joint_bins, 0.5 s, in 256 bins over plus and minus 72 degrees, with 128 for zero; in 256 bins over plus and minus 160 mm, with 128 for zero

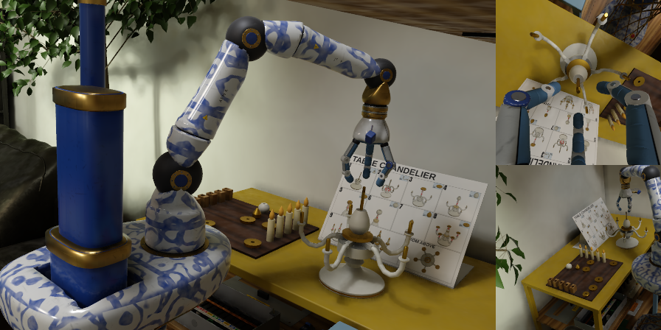R joints 33 18 -6 88 2 73 -123, 425 -284 289, 0 0 -100, 10 99 0, 63, tips 0 -39 147, 35 20 147, -34 20 147. Torso joints 509. Base. Camera -631 -772 582, 75 62 -25, 65 -76 7

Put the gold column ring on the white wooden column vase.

113 118 132 140 126 127 160 100 128 129 128 127 128 128 129 128 128 128 128 128 128
